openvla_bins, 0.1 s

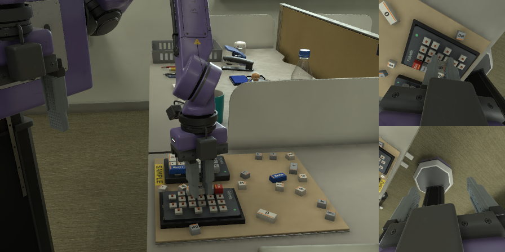R -204 10 464, 1 91 41, -57 34 -75, 94. L 21 119 723, 4 94 34, -93 15 -32, 17. Base. Camera 466, -1 -91 -40

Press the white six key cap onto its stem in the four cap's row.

128 128 128 128 128 128 255 126 128 128 128 136 131 41 128 128 128
